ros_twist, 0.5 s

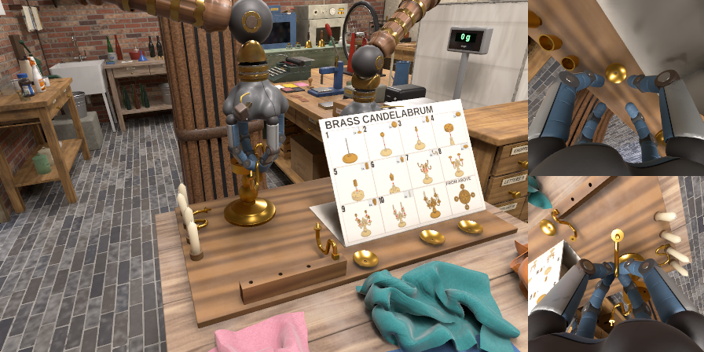R 632 -53 215, 2 0 -100, -96 -26 -2, 7, tips 0 -12 177, 13 2 176, 3 15 177, -12 -3 177. L 482 303 100, 0 0 -100, 99 13 0, 64, tips 0 41 179, 42 0 179, 0 -42 179, -41 0 179. Base. Camera 1278 -249 515, -86 27 -44, 32 95 -4

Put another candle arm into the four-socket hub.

right_twist: {linear: {x: -0.078, y: 0.039, z: 0.040}, angular: {x: -0.03, y: 0.02, z: 1.31}}
right_gripper: {position: 0.000}
right_thumb: {thumb_x: 0.000, thumb_y: 0.000, thumb_z: 0.000}
right_index: {index_x: 0.000, index_y: 0.000, index_z: 0.000}
right_middle: {middle_x: 0.000, middle_y: 0.000, middle_z: 0.000}
right_ring: {ring_x: 0.000, ring_y: 0.000, ring_z: 0.000}
left_twist: {linear: {x: 0.000, y: 0.000, z: 0.000}, angular: {x: 0.00, y: 0.00, z: 0.00}}
left_gripper: {position: 0.064}
left_thumb: {thumb_x: 0.000, thumb_y: 0.000, thumb_z: 0.000}
left_index: {index_x: 0.000, index_y: 0.000, index_z: 0.000}
left_middle: {middle_x: 0.000, middle_y: 0.000, middle_z: 0.000}
left_ring: {ring_x: 0.000, ring_y: 0.000, ring_z: 0.000}
cmd_vel: {linear: {x: 0.000, y: 0.000}, angular: {z: 0.000}}
